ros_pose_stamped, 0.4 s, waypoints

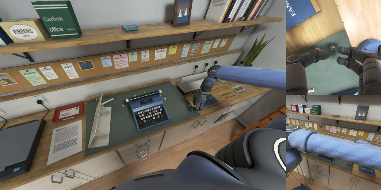R 502 -667 78, 0 0 -100, -88 48 0, 19, tips 0 -22 159, 15 20 160, -15 20 160. Base. Head -20 45. Camera 130 -38 799, 66 -24 -71, -34 -94 -1
pose: {position: {x: 0.5020, y: -0.6674, z: 0.0776}, orientation: {x: -0.509, y: 0.861, z: 0.002, w: 0.000}}
gripper: {position: 0.0192}
thumb: {thumb_x: 0.0000, thumb_y: -0.0219, thumb_z: 0.1585}
index: {index_x: 0.0152, index_y: 0.0199, index_z: 0.1599}
middle: {middle_x: -0.0152, middle_y: 0.0198, middle_z: 0.1597}
base: {forward: 0.0000, left: 0.0000, turn_left: 0.000}
head: {pan: -0.348, tilt: 0.785}

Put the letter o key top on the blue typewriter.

pose: {position: {x: 0.5044, y: -0.6696, z: 0.0763}, orientation: {x: -0.136, y: 0.991, z: 0.003, w: 0.001}}
gripper: {position: 0.0200}
thumb: {thumb_x: 0.0000, thumb_y: -0.0222, thumb_z: 0.1580}
index: {index_x: 0.0152, index_y: 0.0196, index_z: 0.1598}
middle: {middle_x: -0.0152, middle_y: 0.0194, middle_z: 0.1597}
base: {forward: 0.0001, left: 0.0000, turn_left: 0.001}
head: {pan: -0.347, tilt: 0.784}
